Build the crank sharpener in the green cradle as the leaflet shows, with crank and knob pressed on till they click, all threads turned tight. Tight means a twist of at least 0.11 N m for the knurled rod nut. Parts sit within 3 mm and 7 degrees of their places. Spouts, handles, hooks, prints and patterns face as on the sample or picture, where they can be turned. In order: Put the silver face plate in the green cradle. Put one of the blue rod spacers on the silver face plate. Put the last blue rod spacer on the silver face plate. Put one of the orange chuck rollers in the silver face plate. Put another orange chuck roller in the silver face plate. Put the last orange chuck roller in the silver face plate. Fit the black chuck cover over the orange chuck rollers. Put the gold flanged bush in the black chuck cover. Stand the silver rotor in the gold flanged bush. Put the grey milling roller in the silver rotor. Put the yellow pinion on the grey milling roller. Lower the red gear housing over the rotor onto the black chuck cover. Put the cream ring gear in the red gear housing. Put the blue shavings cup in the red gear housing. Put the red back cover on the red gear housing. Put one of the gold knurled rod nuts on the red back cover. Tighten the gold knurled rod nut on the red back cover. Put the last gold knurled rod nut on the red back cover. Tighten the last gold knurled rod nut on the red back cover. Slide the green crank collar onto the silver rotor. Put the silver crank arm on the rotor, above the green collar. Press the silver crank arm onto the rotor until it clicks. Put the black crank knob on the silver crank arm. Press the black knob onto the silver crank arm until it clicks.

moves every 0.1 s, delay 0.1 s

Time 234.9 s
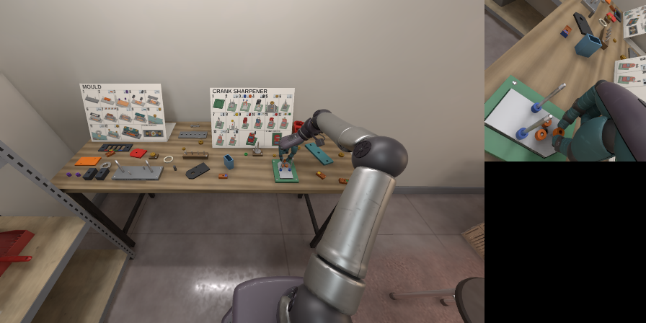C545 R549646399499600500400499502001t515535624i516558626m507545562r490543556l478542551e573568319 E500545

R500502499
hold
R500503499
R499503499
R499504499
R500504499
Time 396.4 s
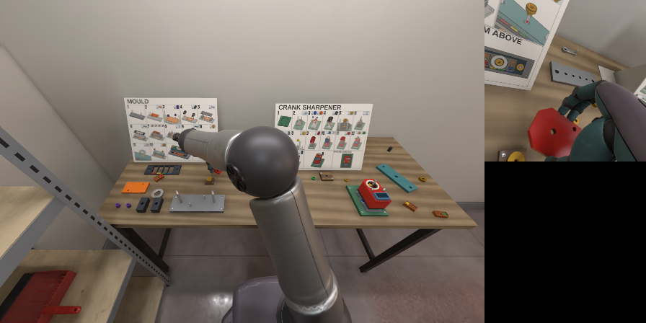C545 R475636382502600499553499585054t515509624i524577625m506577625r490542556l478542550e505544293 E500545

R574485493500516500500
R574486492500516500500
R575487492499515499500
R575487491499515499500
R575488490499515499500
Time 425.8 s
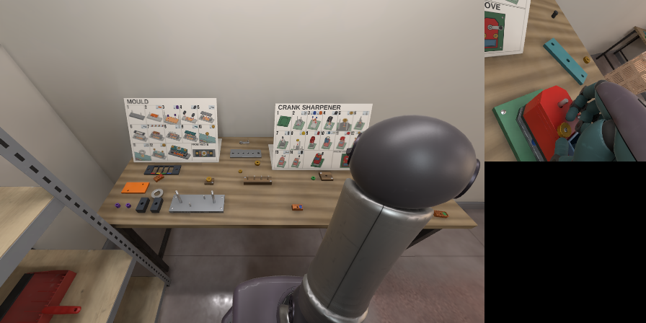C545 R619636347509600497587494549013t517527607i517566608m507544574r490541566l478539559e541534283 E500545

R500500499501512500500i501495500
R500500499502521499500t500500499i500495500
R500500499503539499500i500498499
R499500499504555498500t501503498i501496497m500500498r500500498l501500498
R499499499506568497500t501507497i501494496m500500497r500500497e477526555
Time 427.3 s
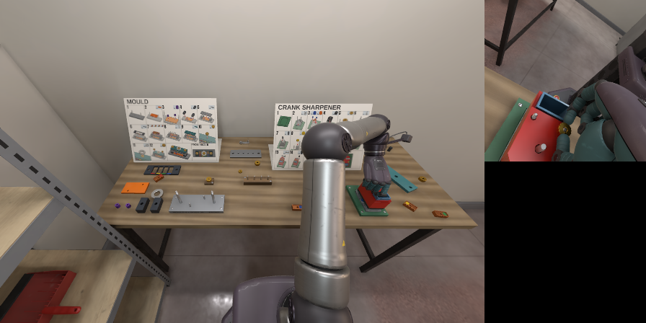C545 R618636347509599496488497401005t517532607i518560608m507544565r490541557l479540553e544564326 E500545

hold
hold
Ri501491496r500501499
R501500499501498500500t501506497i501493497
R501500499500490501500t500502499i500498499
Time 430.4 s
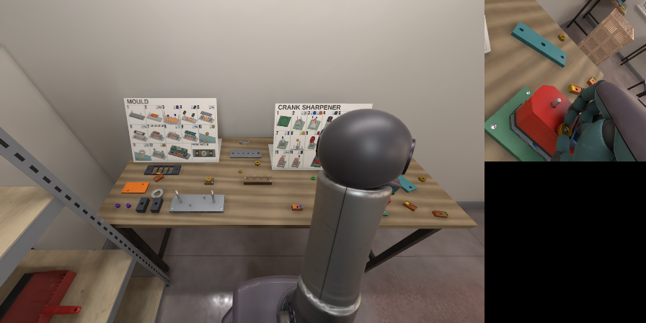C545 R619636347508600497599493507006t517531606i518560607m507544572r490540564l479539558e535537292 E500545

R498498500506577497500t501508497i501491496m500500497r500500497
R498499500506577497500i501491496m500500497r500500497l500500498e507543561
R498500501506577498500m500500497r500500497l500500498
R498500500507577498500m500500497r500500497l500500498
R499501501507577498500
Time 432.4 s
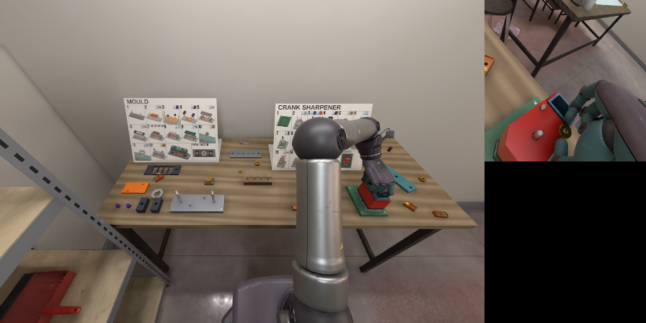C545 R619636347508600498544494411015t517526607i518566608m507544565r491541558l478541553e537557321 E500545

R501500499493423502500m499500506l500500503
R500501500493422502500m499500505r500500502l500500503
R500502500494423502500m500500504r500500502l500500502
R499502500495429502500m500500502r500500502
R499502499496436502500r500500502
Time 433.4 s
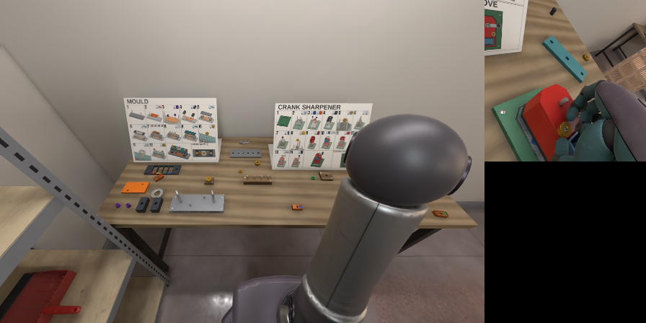C545 R619636347508600497587494548013t517527607i517567608m506544574r490540566l479540559e540534284 E500545

hold
hold
R500499499500502500500t500505500i501494500
R500499499501505499500
R500499499501512499500i501494500
R499500499502521499500t500498500i500494500
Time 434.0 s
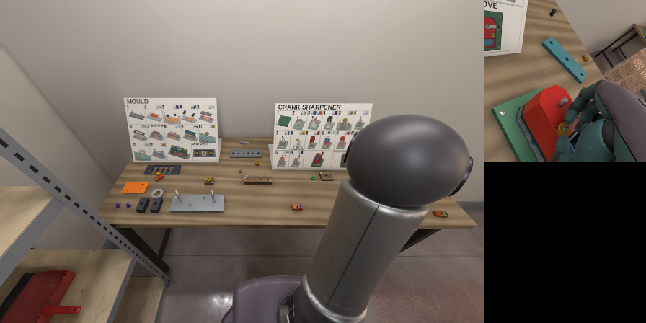C545 R619636347508600497588494547007t517530607i518562608m506544574r490540566l479539560e540534284 E500545

R499500500503538499500t500500498i500497498l500500499
R499500499505555498500t501504497i501495496m500500498r500500498l501501498e474519546
R499499499506568497500t501508496i501494495m500500497r500500497l501500497
R498498499506574497500i501494497m500500497r500500497l501500497
R498499500506576497500m500500497r500500497l501500497
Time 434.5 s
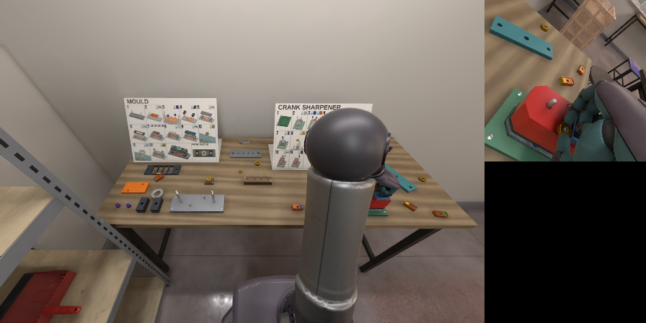C545 R619636347508600497599492487006t517531606i518560607m506544572r490540564l479539558e532539296 E500545

R498500501506577498500i501493496m500500497r500500497
R498500501506577498500t501505497m500500497r500500497l500500498
R498500501507577498500m500500497r500500497l500500498
R499501501507577498500
R499501501506573499500m500500497r500501497l500501498
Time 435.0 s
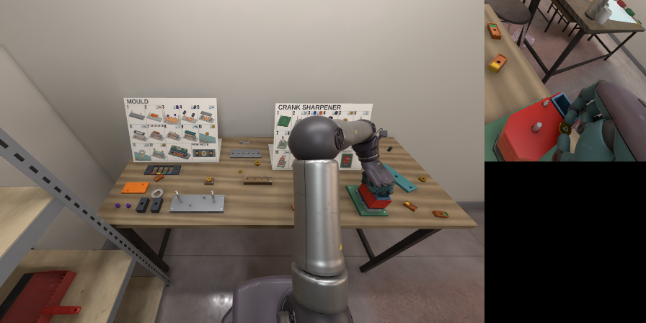C545 R618636347510600498539494408005t517532606i518561608m506544567r490540559l479539554e534555319 E500545

R500500500504554500500
hold
R501500499502513501500m500501498r500501499l500501499
hold
hold
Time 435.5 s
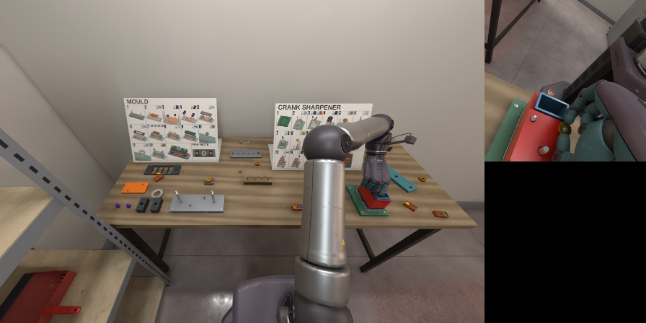C545 R618636347509600497483498402006t517532606i518561607m506544564r490541557l478541552e545566327 E500545

Rr499501499l500501499
R501500499500498500500t501504499i501494498
R501499499499490500500t500501499i500498499r500501500
R500499499498477501500t500499500i500501500r501499501l500499501
R500498499497459501500t500496500i500503500e475478485
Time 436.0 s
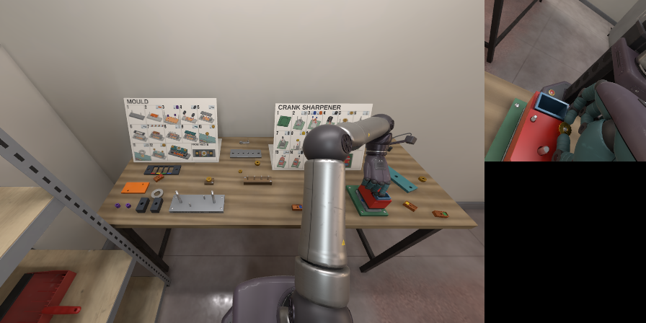C545 R618636347509600497487498401006t517532606i518561608m506545563r490542556l478542551e545566327 E500545

R500497498495442502500t500495501i500504500
R500497498494431502500t500496500
R500497498493425502500t500499500i499502500m500499503r500499502l501500502
R500499499493424502500m500499507r500498503l501499504
R501500499493423502500m500498507r499500505l500499503
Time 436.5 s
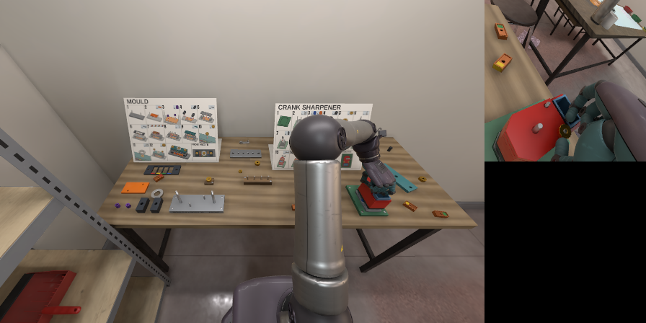C545 R619636347508600497562493422013t517527607i517565608m506544565r491540558l478541553e534554317 E500545

R501501499493423502500i500501500m500500506r499500504l501498503
R500501500494424502500m500500504l501498503
R499501500495429501500m500501503r500500502
R499502500496436501500r500500502l500500502
R499501500496446501500m500500501r500500502
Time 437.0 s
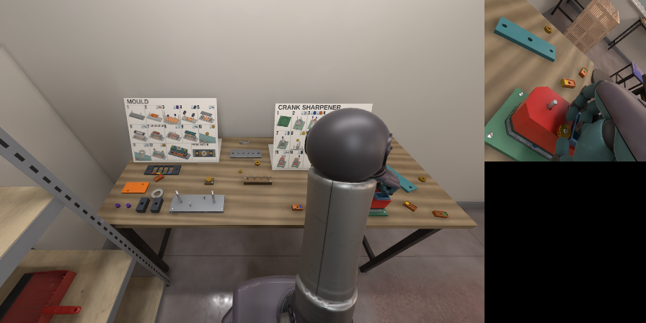C545 R619636347508600496599493510013t517527607i517567608m506543573r490540563l479538558e532539296 E500545

R500499499498463500500m500500501r500500502
R501497499l500501501
hold
hold
hold
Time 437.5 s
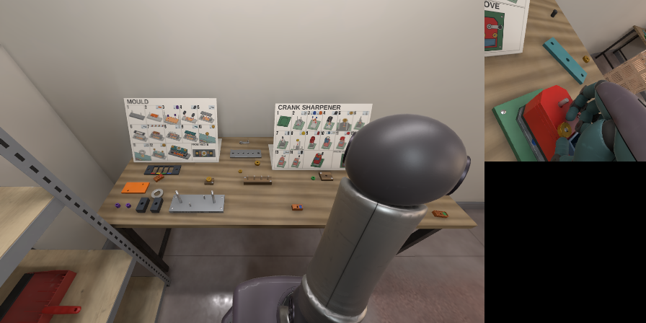C545 R619636347509600497587494549013t517527607i517567608m506544574r490540566l479539559e540534284 E500545

hold
R500500499500502500500t500505500i500495500
R500500499500505500500
R500500499501512500500i501495500
R500500499502521500500t501497500i501495500
R500500499503538499500t500499499i500498499e478512531
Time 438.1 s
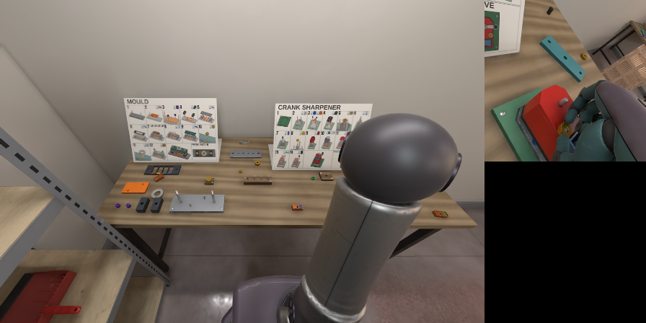C545 R619636347508600497590494543007t517531607i518562608m506544574r490540566l479539559e539535285 E500545

R499500499504555498500t501503498i501496498m500500498r500501498l500500498
R499499499505568497500t501507497i501494496m500500497r500500497l501500497
R499498500506574496500t501507497i501494497m500500497r500500497
R498498500507576496500t501508497i501492497m500500497r500500497l501501497
R498499500507577497500t501508497m500500497r500500497
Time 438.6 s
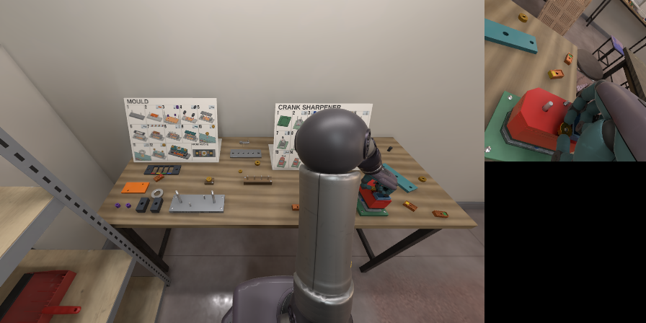C545 R619636347508600497594491467006t517531606i518560607m506544571r490540563l479539557e531542301 E500545

R497500500507577498500m500500497r500500497l500500498
R498500501506577499500m500500497r500500497l500500498e533546550
R498501501506577499500i502491495m500500497l500500498
R499500501506573499500
R500500501505554500500m500500497r500501498l500501498
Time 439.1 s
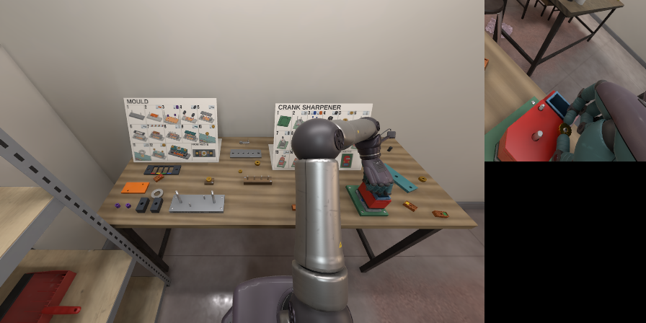C545 R618636347510599497519495402005t517532607i519560608m506544566r490540559l479540553e537559322 E500545

hold
R501500500502513501500
Ri501492496m500501499r499501499l500501499
hold
hold
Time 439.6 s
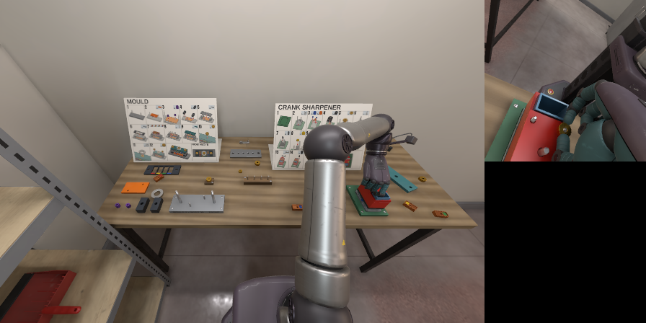C545 R618636347509600497482498402006t517532607i519560608m506544563r490541557l478542551e546566327 E500545

R501500499499489501500t501506497i501494497r500501500
R501499499498477501500t500502499i500498499
R501498499497457502500t500499500i500501500r500499500
R501498498496442502500t500496501i500503500r500499500
R501497498494431502500t500494501i500505500
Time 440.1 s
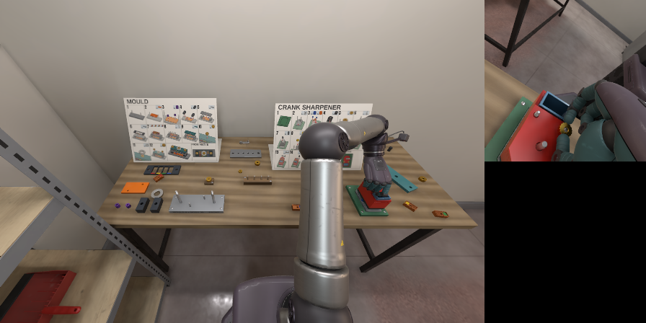C545 R618636347509600497508496400007t517531607i518562608m506545563r490541556l478542551e542564326 E500545

R500498498493426502500t500495500
R500498498493423502500t500499499i499503500m500499504r500500502l500500502
R500500499493423502500m500498507r500499506l501498505e487454440
R500501499493422502500m500498507r500500505l500499503
R500502500494424502500m500500506r500500503l501498505
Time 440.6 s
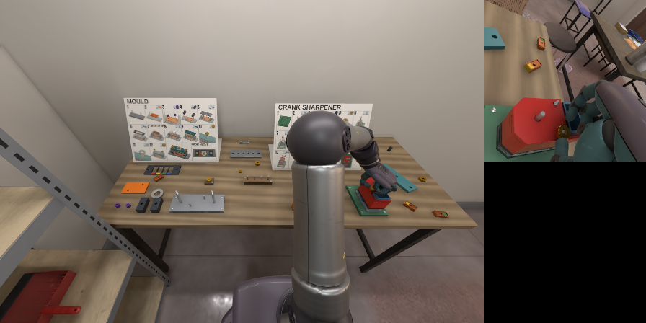C545 R619635347508600497588491453013t517527607i518567608m506543568r490540560l478541554e530548310 E500545

R500502500495430502500m500501504r500500502l500499504
R500501500495437502500m500501503r500500502
R500500499496446501500r500500502
R501499499498463500500r500500502l501500501
R501498499500479499500r500500502
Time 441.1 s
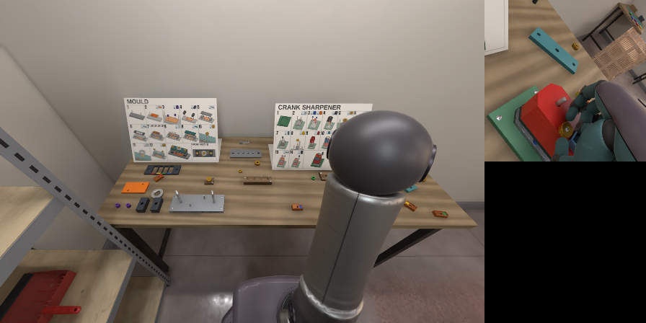C545 R619637347507600496592495538013t517527607i518567608m506543574r490540564l478539559e537536288 E500545

Rr500500502
hold
hold
hold
R500499499500503500500t500505500i500494500
R500499499501505500500
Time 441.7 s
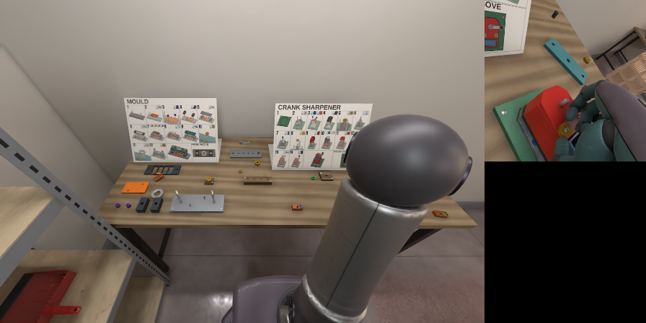C545 R619636347509600497587494549013t517527606i518567608m506543574r490540566l479539559e540534284 E500545

R500499499501512500500i500494500
R500500499502521500500t500499500i501494500
R500500499503538499500t501500499i501497498
R499500499504555498500t501504497i501495496m500500497r500500497l500500498
R498499499505568497500t501508496i501493495e473529557
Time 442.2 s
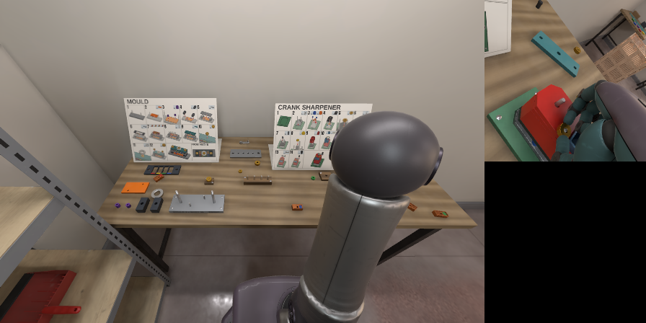C545 R619636347508600497595494531007t517530607i518560609m506543574r490540566l479539559e536536289 E500545

R498498500506574497500i501494497m500500497r500500497l501500497
R498499500507577497500t501508496i502491496m500500497r500500497
R498499500507577497500m500500497r500500497l501501498
R498500500506577498500m500500497r500500497l500500498
R498500501506577498500
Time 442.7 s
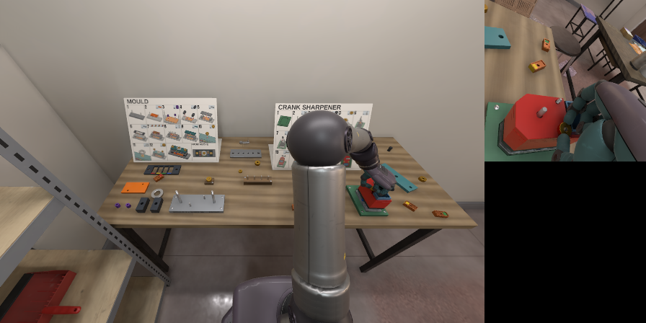C545 R619636347509600498579492440005t517532606i519560608m506544569r490540561l479540556e530549311 E500545

R499500501506577499500m500500497r500501497l500500498
R499500501506573499500
R500500501505554500500
Rm500501498r500501498l500501498
hold
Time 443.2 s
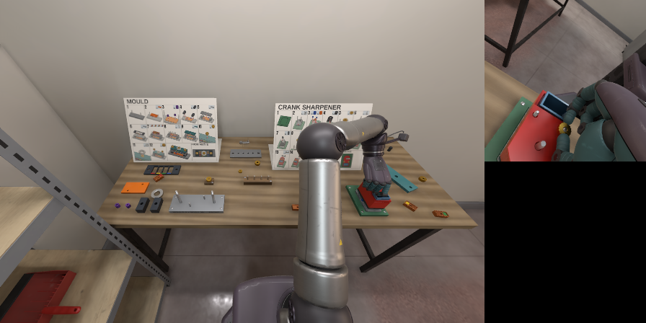C545 R618636347510599497493497400005t517532606i519560608m507544565r490541558l479540553e543565327 E500545

hold
Rm500501499r499501499l500501499
hold
R500500499500499500500t501506497i500493497m500500499
R500500499499490500500t500502499i500497499m500499500r501500500
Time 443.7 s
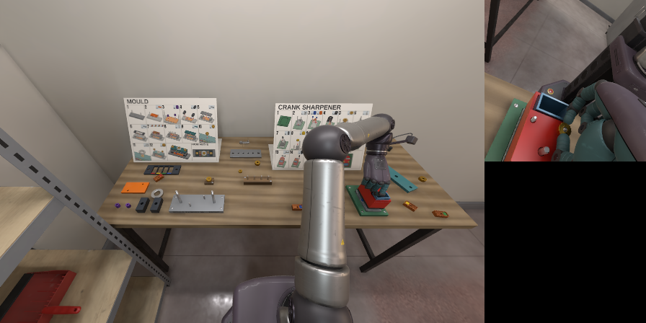C545 R618636347509600497482499402006t517532606i519560608m506545563r490542556l478542551e545567328 E500545

R500499499498477501500t500499500i500501500l500499501
R501498498497458502500t500496500i501503500m500500501e474478485
R501498498496442502500t499494500i500505500
R501497498494431502500t500496500
R500498498493426502500t500499500i499503500m500499503r500498502l501500502
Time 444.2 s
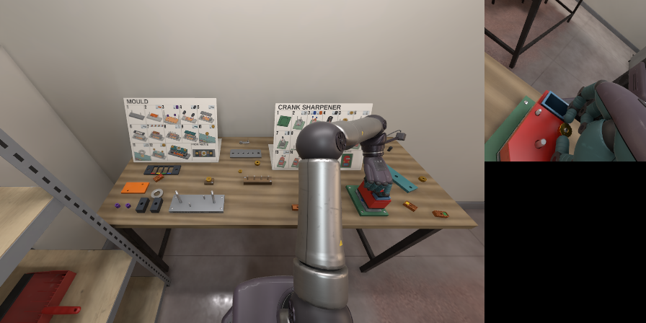C545 R618636347508600497517496402011t517528607i519564608m506545564r491542556l478541552e539561324 E500545

R500498499493424501500m500499506r499499503l501499504
R500500499493423502500m500500506r499499507l500499503
R500501499493422502500m500500506l500499505
R500502499494423502500m500500505
R500502500495430501500r500500502l501500503
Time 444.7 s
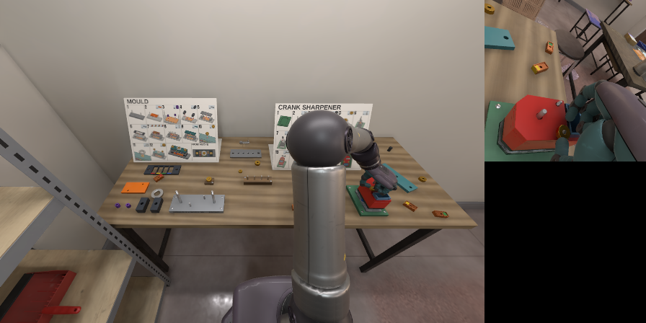C545 R619635347508600497592492462013t517527607i518567608m506544571r490540562l478540556e529545305 E500545

R500501499496437501500r500500502
R500500500496446501500r500500502l501500501
R501499499498463500500
hold
R500498499500492499500
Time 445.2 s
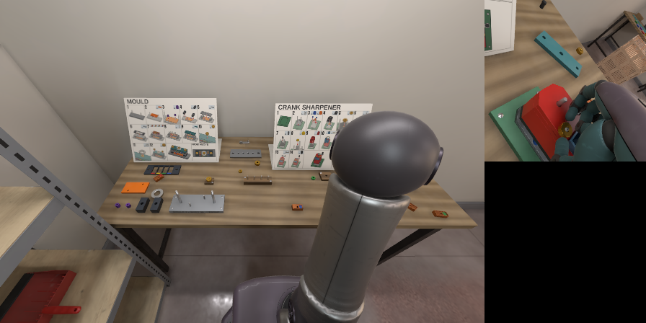C545 R619636347508600496590494543013t517527607i518567608m506544574r490541565l479539559e538535286 E500545

hold
hold
hold
R500500499501502500500t500505500i500494500
R500500499501505500500
R500500499501512500500i500494500
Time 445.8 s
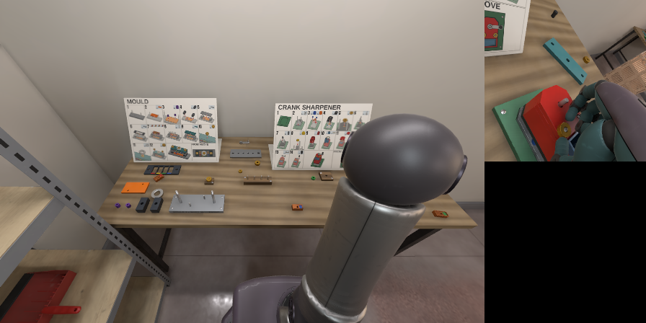C545 R619636347509600497587494549011t517528607i518565608m506544574r490541566l479539559e539534284 E500545

R500500499502521500500t500499500i500499499
R500500499503538499500t501501499i501496498e478512531
R499500499505555498500t501504497i501494496m500500497r500500497l500500498
R499499499505568497500t501507496i502492496
R498498500506574497500i501493497m500500497r500500497l501500497
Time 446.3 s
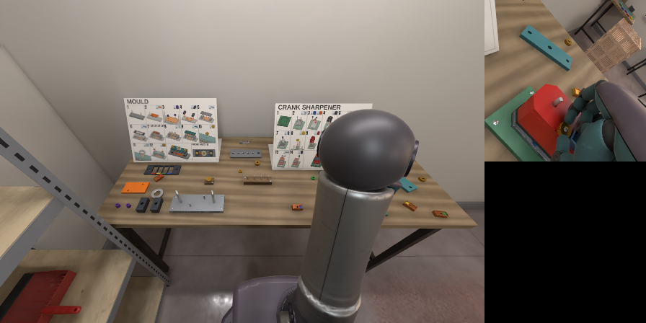C545 R619636347508600497598493516006t517531606i518560607m507544573r490541565l479539559e534537292 E500545

R498498500506576497500t501508497i501492497m500500497r500500497
R498499501507577497500m500500497l501500498
R498500500507577498500i502491496m500500497r500500497l500500498
R498500501507577498500t501508496m500500497l500500498
R499501501507577499500m500500497r500501497l500500498
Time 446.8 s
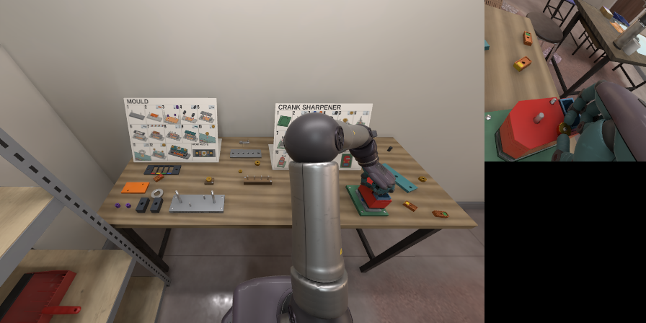C545 R619636347509600498565492425006t517532607i518560608m507544568r490540560l479539555e530553316 E500545

R499501502506573499500
R500501501504554500500m500500497r500501498l500501498
hold
R500500500502513501500
Rm500501499r499501499l500501499
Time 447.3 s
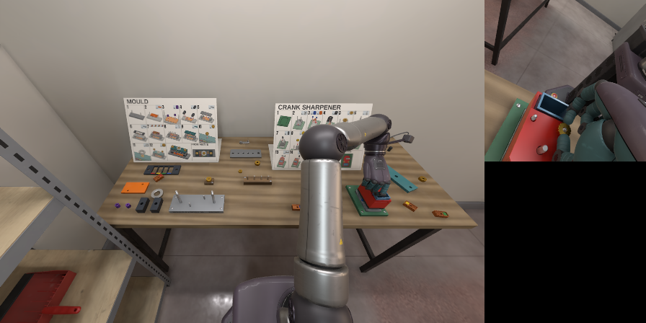C545 R618636347510599496486497401005t517532607i519560608m507544564r490541557l479540552e544567328 E500545

hold
hold
R501500499500489501500t502506497i501493497r500501499
R501499499498477501500t501502499i500498499r501500500
R501499499497457502500t500499500i500501500
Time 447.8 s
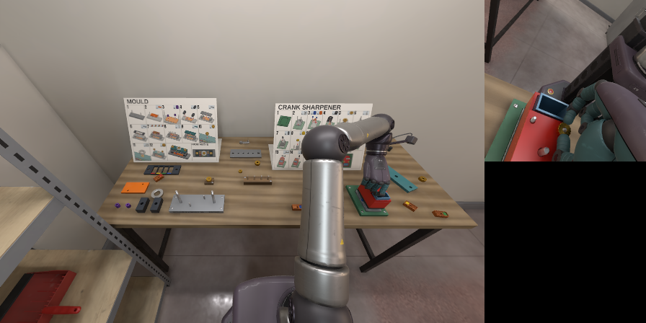C545 R618636347509600497483498401006t517532607i519560608m507545563r490542556l478541551e545567328 E500545

R501498498495442502500t499496501i500503500r500499500e465468475
R501497498494431502500t499494501i500505500
R501497498493426502500t500495500i499506499m500499505r499500503l500499504
R501498499493424502500t500499499i499504500m500498507r500499504l500499503
R500500499493423502500i499501500m500499508r500499508l501498506
